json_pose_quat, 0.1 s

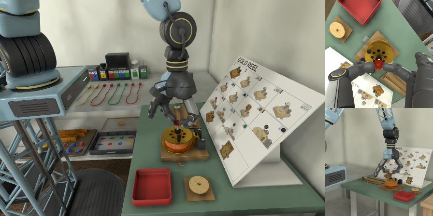R 540 -179 111, 1 0 -100, -57 82 -1, 18, tips 0 -23 158, 30 104 172, 0 19 160, -30 105 172. Camera 444 -643 420, 9 88 -47, 99 -12 -4
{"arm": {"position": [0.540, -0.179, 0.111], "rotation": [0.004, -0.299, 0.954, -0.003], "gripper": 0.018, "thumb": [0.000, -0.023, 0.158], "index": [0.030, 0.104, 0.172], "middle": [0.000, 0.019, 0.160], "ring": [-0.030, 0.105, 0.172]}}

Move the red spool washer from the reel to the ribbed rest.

{"arm": {"position": [0.542, -0.171, 0.125], "rotation": [0.004, -0.316, 0.949, -0.003], "gripper": 0.003, "thumb": [0.000, -0.019, 0.156], "index": [0.030, 0.098, 0.175], "middle": [0.000, 0.014, 0.158], "ring": [-0.030, 0.100, 0.174]}}
